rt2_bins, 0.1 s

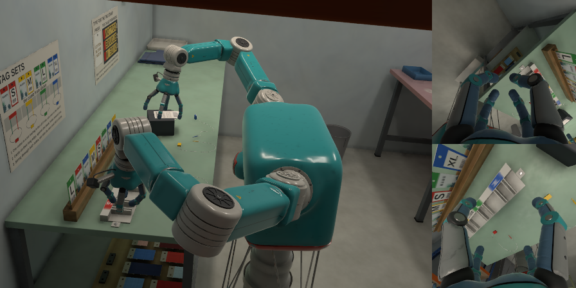R 437 -331 186, 18 17 -97, -98 4 -17, 117, tips 0 -65 124, 66 0 124, 0 65 124, -66 0 124. L 440 253 195, 16 -18 -97, 99 7 15, 30, tips 0 22 123, 21 0 123, 0 -21 123, -21 0 123. Base. Camera 224 1045 788, 0 -89 -46, -100 -4 8

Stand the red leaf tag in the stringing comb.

0 133 130 128 130 134 117 51 128 130 127 124 128 128 128 123 128 132 128 128 137 119 127 124 143 151 194 128 128 128 128 128 128 128 128 128 128 128 128 128 128 128
